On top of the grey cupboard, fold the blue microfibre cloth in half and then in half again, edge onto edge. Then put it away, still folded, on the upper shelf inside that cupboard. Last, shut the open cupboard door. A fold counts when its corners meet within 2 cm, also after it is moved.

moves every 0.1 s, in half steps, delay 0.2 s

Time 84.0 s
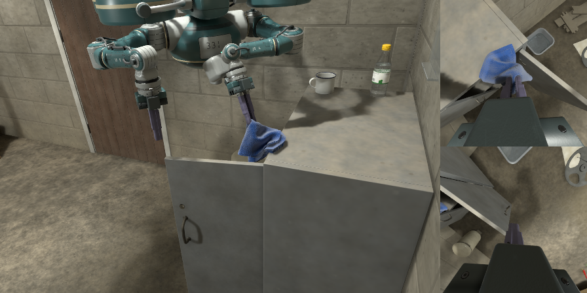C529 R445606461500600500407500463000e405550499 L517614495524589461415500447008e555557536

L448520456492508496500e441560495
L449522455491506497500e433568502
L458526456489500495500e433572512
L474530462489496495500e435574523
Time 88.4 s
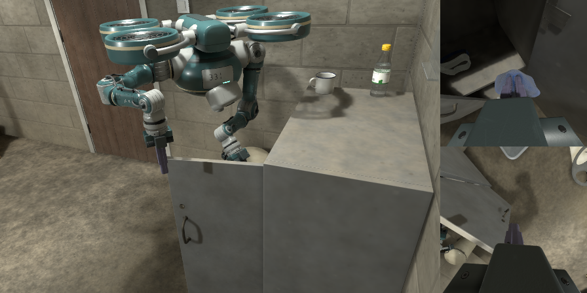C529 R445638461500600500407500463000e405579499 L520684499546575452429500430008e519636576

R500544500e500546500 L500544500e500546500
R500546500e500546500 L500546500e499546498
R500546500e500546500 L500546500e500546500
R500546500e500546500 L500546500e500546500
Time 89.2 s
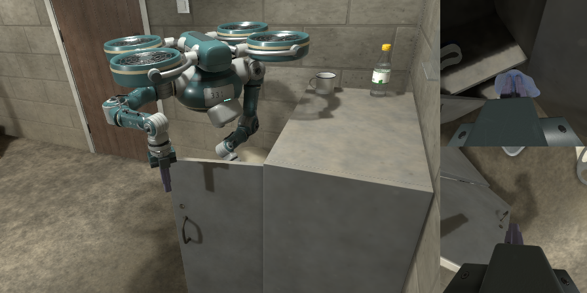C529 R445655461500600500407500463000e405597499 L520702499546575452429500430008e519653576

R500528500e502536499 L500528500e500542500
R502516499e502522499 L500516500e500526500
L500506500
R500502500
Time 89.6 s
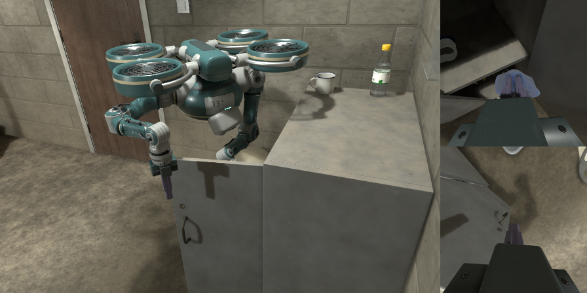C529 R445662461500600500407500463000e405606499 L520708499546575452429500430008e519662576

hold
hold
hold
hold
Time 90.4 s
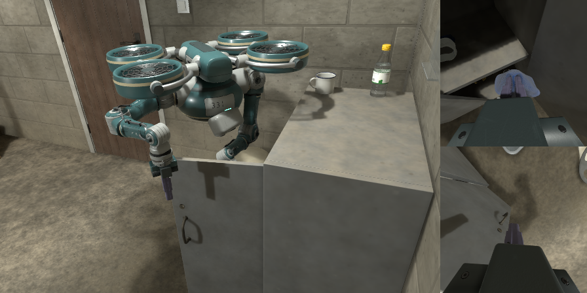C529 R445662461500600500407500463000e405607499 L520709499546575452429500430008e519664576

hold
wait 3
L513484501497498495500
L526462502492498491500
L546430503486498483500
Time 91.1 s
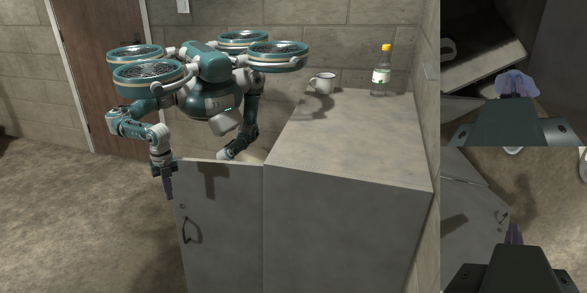C529 R445662461500600500407500463000e405607499 L520709499546575452429500430008e519664576

L560410500481496479500
L573404493479496476500
L581414483477496477500
L591440463480498478500
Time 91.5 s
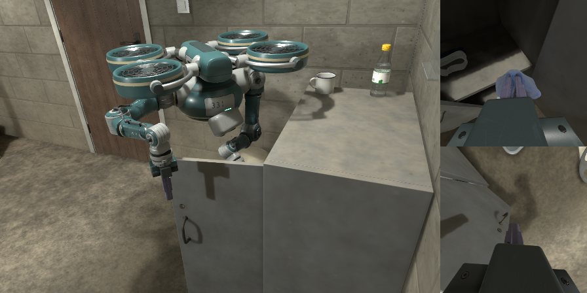C529 R445663461500600500407500463000e405607499 L527697499553566447429500429008e523664579

L599464446482498481500e558492479
L604482436483498483500e560488471
L603490431484500484500
L602500429486500487500
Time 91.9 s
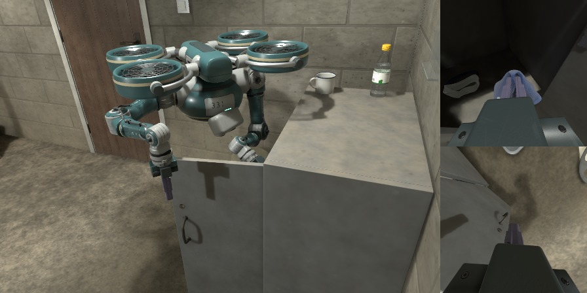C529 R445663461500600500407500463000e405607499 L544685493562550440430501428008e532664578

L602506429489500491500
L601512428490500492500
L598516430492500491500
L587528435493500493500
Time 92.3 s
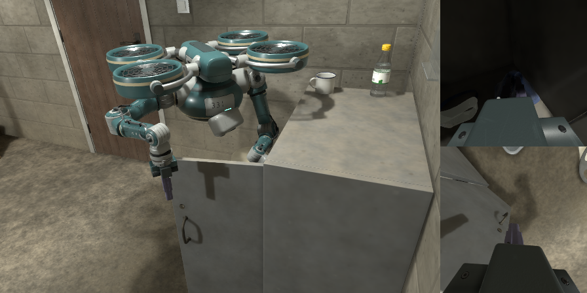C529 R445663461500600500407500463000e405607499 L565684480567538436431500428008e541661571

L573538444495500496500
L549548459
L525556476502502503500
L505560487503502505500
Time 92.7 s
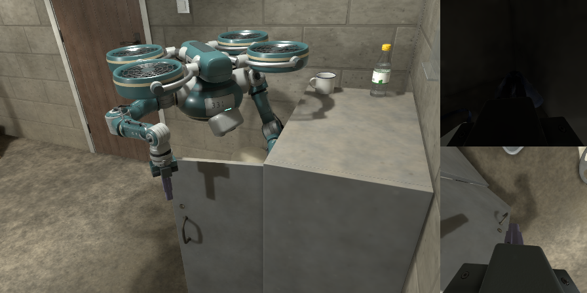C529 R445663461500600500407500463000e405607499 L582688467569531434431500428008e544655560

L491556497507500507500
L467548506514500513500
L443542515518500519500
L429536527522502521500
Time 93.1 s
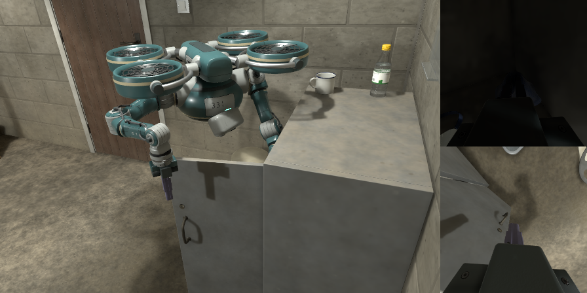C529 R445663461500600500407500463000e405607499 L585699464568534434430500428008e540649550

L430532532521502520500
L443534537520502518500
L456538542516502516500
L468540549515502514500e508522540
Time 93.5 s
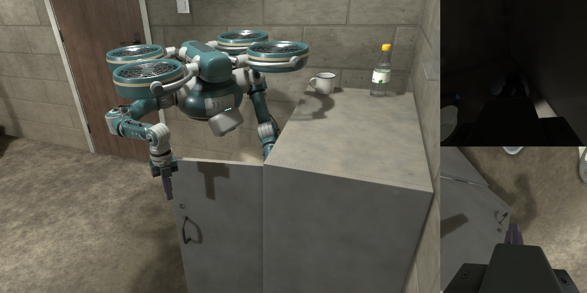C529 R445663461500600500407500463000e405607499 L573706468562550439430500429008e538654555

L474542554514502513500e511520541
L479542554512502511500
L480540552511504512500
L485540552512504511500
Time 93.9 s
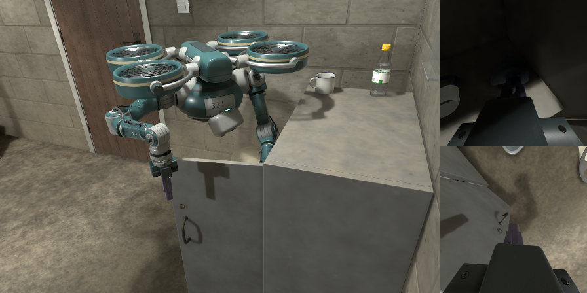C529 R445663461500600500407500463000e405607499 L566713477555562444429501430008e538658563

L492540555512504511500
L496538554512504511500
L496538554512504511500
L498536553511504509500
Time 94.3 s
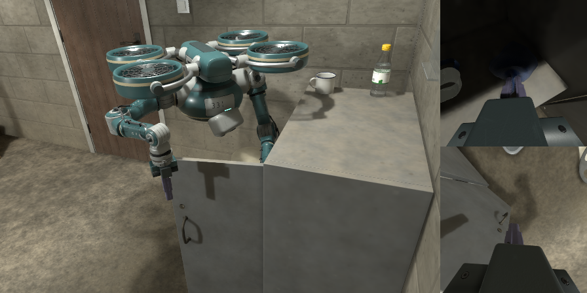C529 R445663461500600500407500463000e405607499 L563721487549570448427501432008e539661570

L497534548508504509500
L499526537507504507500
L500518524
L498508511504502502500
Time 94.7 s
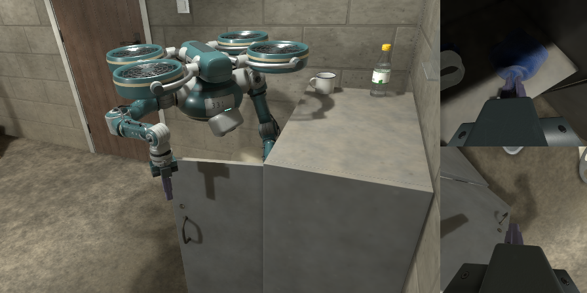C529 R445663461500600500407500463000e405607499 L562728497543577452425500434008e542662578

L499504506
hold
hold
L500502500500500500533
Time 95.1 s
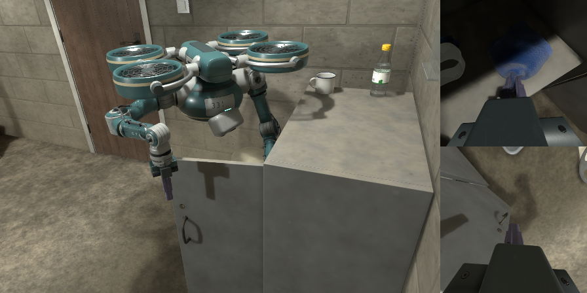C529 R445662461500600500407500463000e405607499 L562730500541578453424500435008e543662580

hold
hold
hold
hold
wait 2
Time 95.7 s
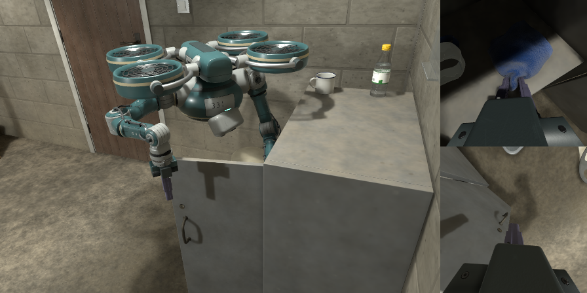C529 R445663461500600500407500463000e405607499 L562730500541578453424501435025e543662580

hold
L500498500500500500503
L497488502
L495476506500500500513
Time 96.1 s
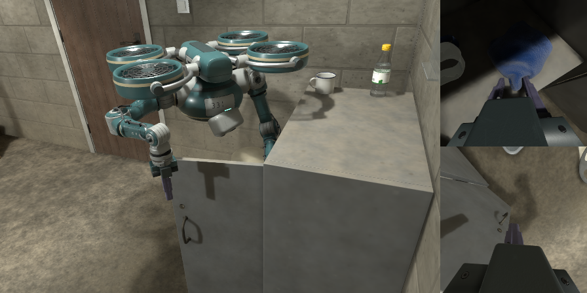C529 R445663461500600500407500463000e405607499 L562730500541578453424501435041e543662580

L490450507500498500500
L485428506500498500525
L481414496497496499500e507498507
L478412486496494498512e502498492
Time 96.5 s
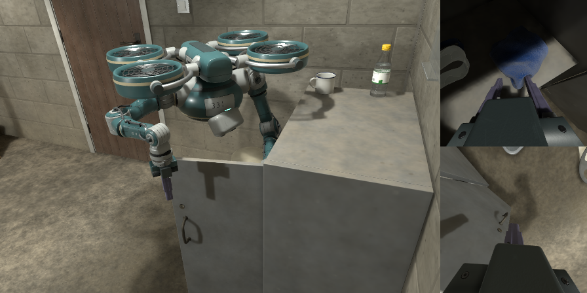C529 R445663461500600500407500463000e405607499 L561724501541578453424500435054e543662582

L482428481496492498500
L486448483
L493472490499496498500
L498488497
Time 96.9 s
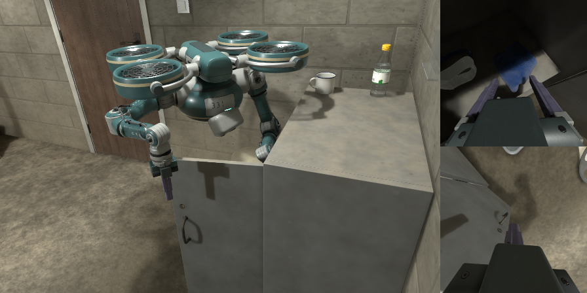C529 R445663461500600500407500463000e405607499 L557709499543577453427500432070e544662582

hold
hold
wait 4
L503520501501500502494
L505542504505500504482
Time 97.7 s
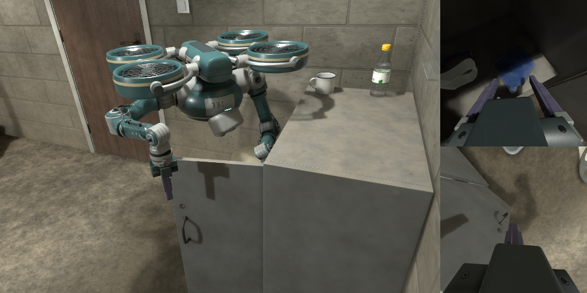C529 R445663461500600500407500463000e405607499 L557706498544577453428500431070e543662580

L509572506506502505500
L512588506507502507480
L512586506
L507570503504500502500
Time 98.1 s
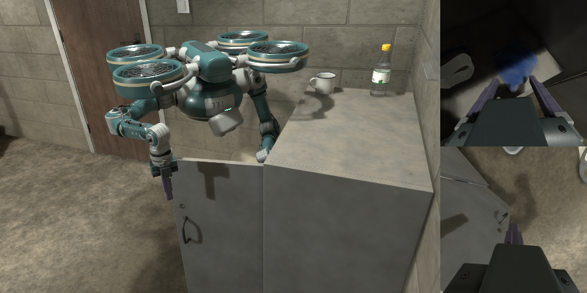C529 R445663461500600500407500463000e405607499 L558716499542579455427500431069e543662580

L501546502501500502500
L498530501
L500514500
hold
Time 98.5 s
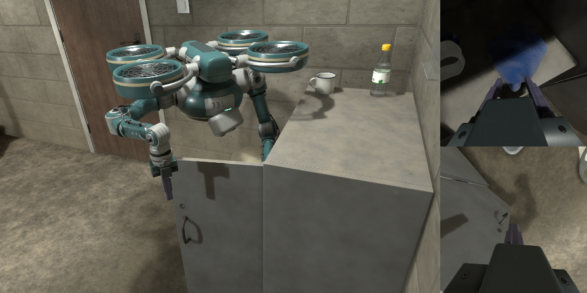C529 R445662461500600500407500463000e405607499 L559728499541581457427500431050e541662578

hold
hold
L501502502
L501516502
L501524502
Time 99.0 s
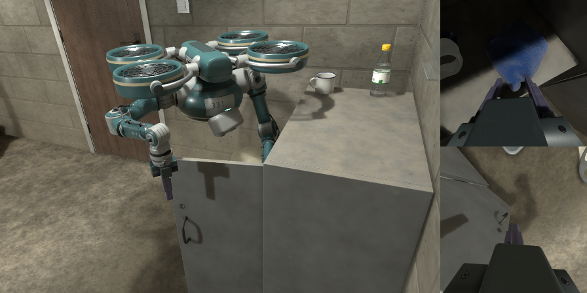C529 R445663461500600500407500463000e405607499 L559729499540581457427500431050e540663577

L498512501
L499498498
L500496500
L500502500
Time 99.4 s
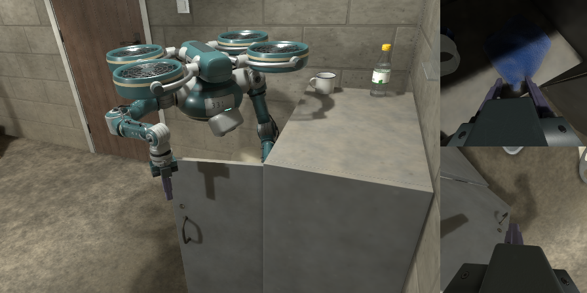C529 R445663461500600500407500463000e405607499 L559732499540581457427500431050e540663577

L500504500
L500504500
L500502500
L500502500
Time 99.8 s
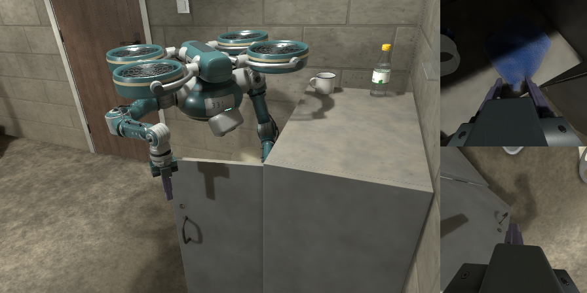C529 R445663461500600500407500463000e405607499 L559732499540581457427500431050e540663577

hold
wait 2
L500502500500500500460
L500502500500500500460
L500502500500500500460
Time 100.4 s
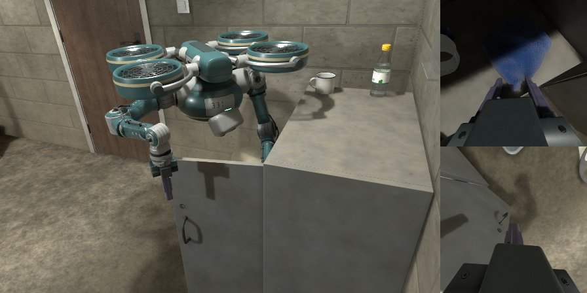C529 R445663461500600500407500463000e405607499 L559732499540581457427500431050e540663576

L500500500500500500460
L500500500502500499490
L500500500502500499490
L500502500500500500490
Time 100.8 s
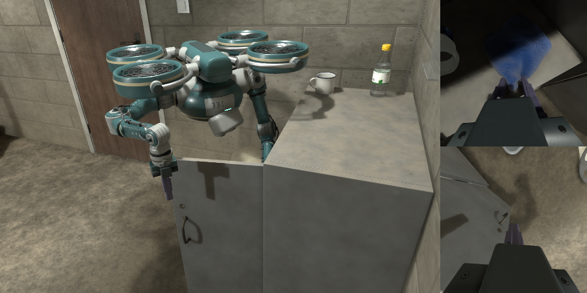C529 R445663461500600500407500463000e405607499 L559733499540581457427500431029e540663576

L498502501500500500493
L499500503500500500490
L498500501501500502494
L500500500501500502494
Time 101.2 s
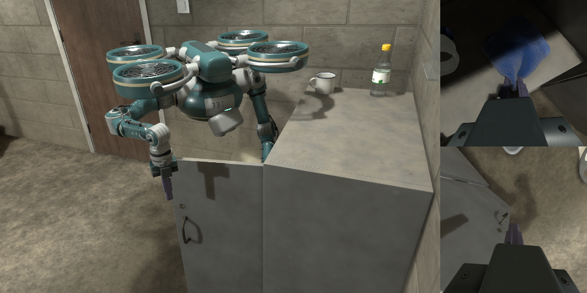C529 R445663461500600500407500463000e405607499 L559733499541581457427500431013e539662576

L500500500500500500494
L500500500500500500494
L500502500500500500494
L500502500500500500494
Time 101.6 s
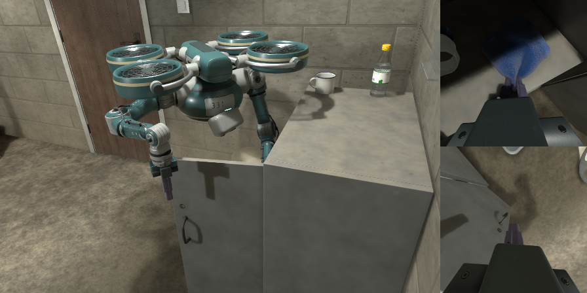C529 R445663461500600500407500463000e405607499 L559733499540581458427501431011e539662576

hold
L498498501
L494482502497500499500
L485462503496500498500
L470430502492500496500
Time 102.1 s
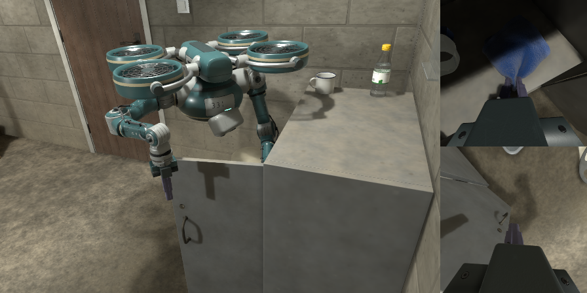C529 R445663461500600500407500463000e405607499 L559732500541581458427501431011e539663576

L457410501490502492500
L439402493491502494500
L425406486494504495500
L413412480495506496500
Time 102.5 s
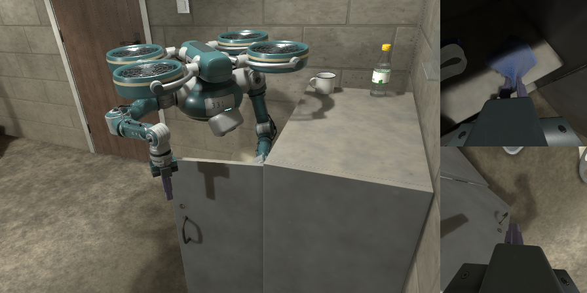C529 R445663461500600500407500463000e405607499 L553719500543577453427500432011e538664581

L408418476495508496500e459500472
L402430475496510498500e457496466
L401442473498514497500
L415460479499514498500
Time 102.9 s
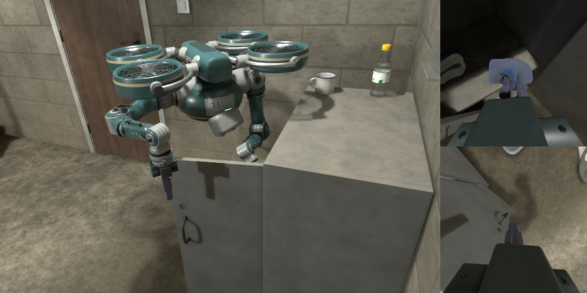C529 R445663461500600500407500463000e405607499 L536702496543575449424499435011e531664579

L438474484500512500500
L468488493
hold
L499500498
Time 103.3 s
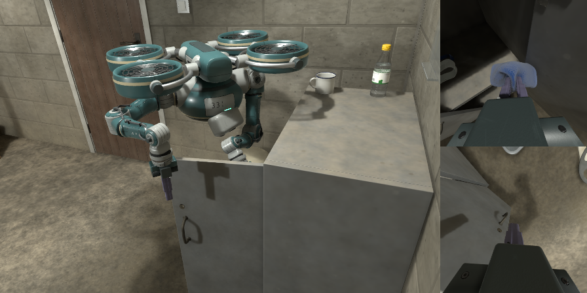C529 R445663461500600500407500463000e405607499 L521695493539574446419500441011e523663573

hold
hold
hold
hold
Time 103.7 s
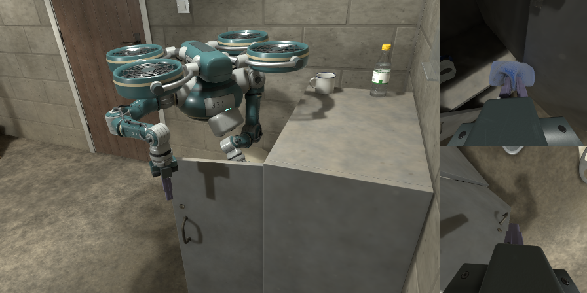C529 R445663461500600500407500463000e405607499 L521695492539574446419500441011e522663573

hold
hold
hold
hold
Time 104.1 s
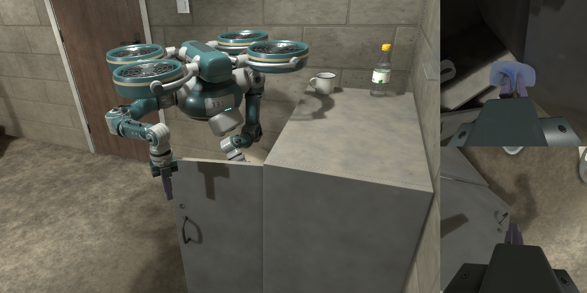C529 R445663461500600500407500463000e405607499 L521695492539574446419500441011e522663573

R500498500 L500498500
R500492500e500492500 L500492500e503494501
R500486500e500484500 L500484500e503486501
R500478500e500478500 L500478500e503478501
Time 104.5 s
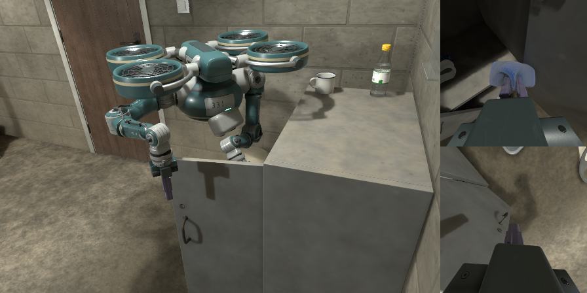C529 R445662461500600500407500463000e405607499 L521694492539574446419500441011e522663573

R500472500e500472500 L500472500e501470502
R500464500e502464499 L500464500e501464502
R500458500e502456499 L500456500e501458502
R500452500e502454499 L499452498e500456500
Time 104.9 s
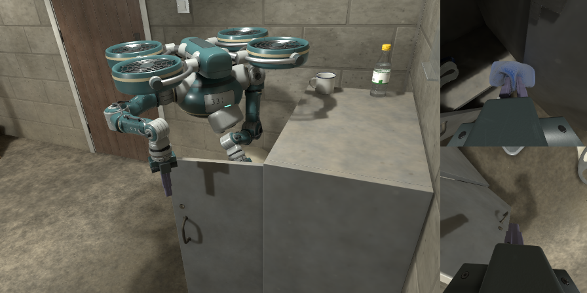C529 R445658461500600500407500463000e405603499 L521690492539574446419500441011e523659572

R500444500e502452499 L499446498e500454500
R500444500e502452499 L500444500e502454499
R502450499e502452499 L500450500e503454501
R502454499e502452499 L500452500e501454502
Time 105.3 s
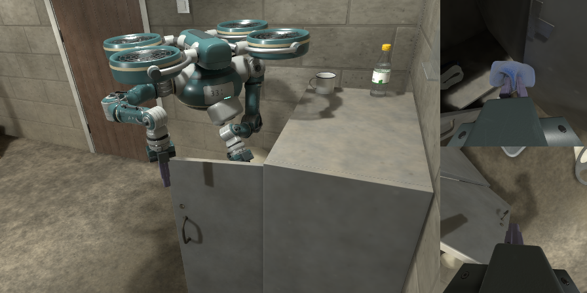C529 R445648461500600500407500463000e405594499 L521680492539574446419500441011e522651572

R500454500e500454500 L500456500e501454502
R500454500e500454500 L498454501e501454502
R500454500e500454500 L500454500e501454502
R500454500e500454500 L500452500e501454502
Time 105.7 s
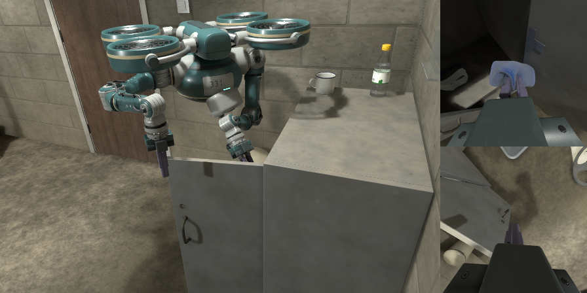C529 R445638461500600500407500463000e405585499 L521670492539574446419500441011e522642572

R500454500e500452500 L500454500e501454502
R500456500e500454500 L499456498e501454502
R500454500e500454500 L500456500e501454502
R500454500e500454500 L500454500e501454502
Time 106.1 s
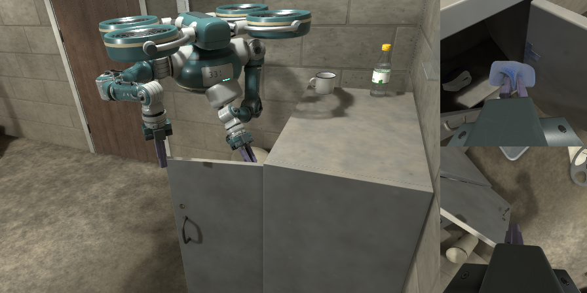C529 R445629461500600500407500463000e405576499 L521661492539574446419500441011e522633572

R500456500e500454500 L500454500e501454502
R500454500e500454500 L500452500e501454502
R500452500e500454500 L500452500e501454502
R500454500e500454500 L499454498e501454502
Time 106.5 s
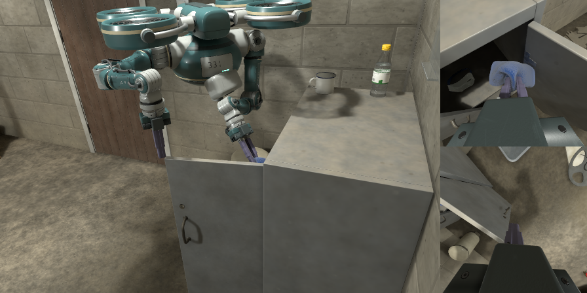C529 R445621461500600500407500463000e405567499 L521653492539574446419500441011e522624572

R500452500e500452500 L499452498e501454502
R500452500e500452500 L499452498e503454501
R500452500e500454500 L500452500e503454501
R500456500e500456500 L500456500e502456503
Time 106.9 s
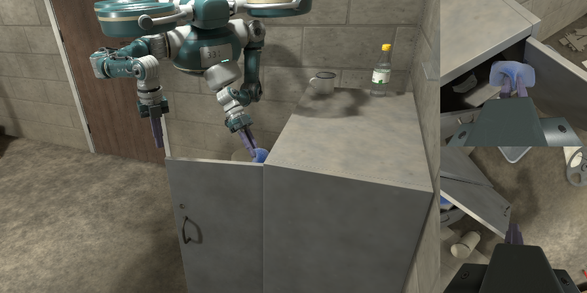C529 R445611461500600500407500463000e405558499 L521643492539574446419500441011e522615572

R500456500e500456500 L500456500e501456502
R500458500e500456500 L500458500e501456502
R500454500e500454500 L500454500e501456502
R500454500e500454500 L500454500e501454502
